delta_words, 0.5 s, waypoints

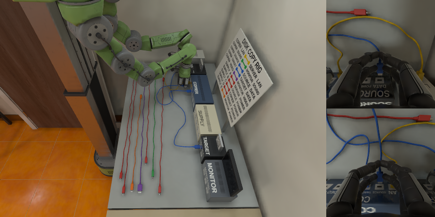R 142 822 879, -5 100 -1, -4 1 100, 0, tips 19 -5 145, 18 5 146, -18 11 145, -18 -15 146. L 134 825 1029, -4 100 0, 2 1 100, 0, tips 18 0 146, 18 -8 147, -18 -14 145, -18 12 145. Base. Camera 1677, 2 77 63, 100 -2 0

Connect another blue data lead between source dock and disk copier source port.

R right 6 down 5 near 1 tipaway 0t500531478i500457463m500456467r500547466 L right 6 down 4 near 1 tipaway 0 open 1t500467474i500548460m500545468r500456467 B500500500
